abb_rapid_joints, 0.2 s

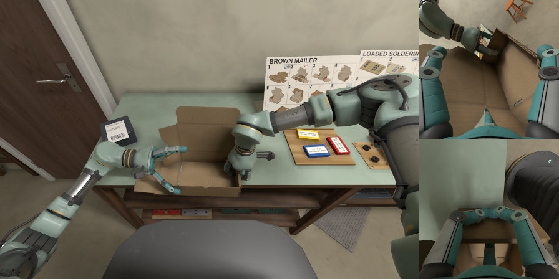R joints 91 25 -119 107 -119 74 95, 444 -107 879, 0 0 -100, -85 53 0, 3, tips 0 -8 144, 6 1 140, -12 9 144. L joints 21 36 -26 95 -87 80 137, 440 96 953, 1 -98 -18, -84 9 -54, 142, tips 0 92 141, 74 -43 144, -85 -50 136. Torso joints 428. Base. Head 0 49. Camera 104 1 1461, 66 0 -75, 0 -100 0
T_ROB_R: MoveAbsJ [91.5,25.0,-118.8,107.2,-118.5,74.1,95.1], vmax, fine, tool0;
T_ROB_R: g_MoveTo 3.1;
T_ROB_R: Set_thumb [0.0,-7.5,143.5];
T_ROB_R: Set_index [5.9,0.7,139.9];
T_ROB_R: Set_middle [-12.3,9.0,144.2];
T_ROB_L: MoveAbsJ [20.7,36.3,-25.7,95.1,-86.7,80.5,137.0], vmax, fine, tool0;
T_ROB_L: g_MoveTo 142.1;
T_ROB_L: Set_thumb [0.0,92.2,140.9];
T_ROB_L: Set_index [74.2,-42.8,144.4];
T_ROB_L: Set_middle [-85.3,-49.9,136.0];
Set_torso [428.4];
Set_base [0.0,0.0,0.0];
Set_head [0.1,48.6];

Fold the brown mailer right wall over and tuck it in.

T_ROB_R: MoveAbsJ [90.0,24.7,-119.0,106.2,-119.2,73.0,95.0], vmax, fine, tool0;
T_ROB_R: g_MoveTo 9.3;
T_ROB_R: Set_thumb [0.0,10.4,131.9];
T_ROB_R: Set_index [-11.0,-6.3,127.9];
T_ROB_R: Set_middle [13.3,-7.3,125.3];
T_ROB_L: MoveAbsJ [20.6,35.9,-25.6,94.9,-86.6,80.2,136.8], vmax, fine, tool0;
T_ROB_L: g_MoveTo 141.8;
T_ROB_L: Set_thumb [0.0,89.1,143.0];
T_ROB_L: Set_index [74.6,-42.9,144.2];
T_ROB_L: Set_middle [-83.3,-47.9,137.8];
Set_base [0.0,0.1,0.0];
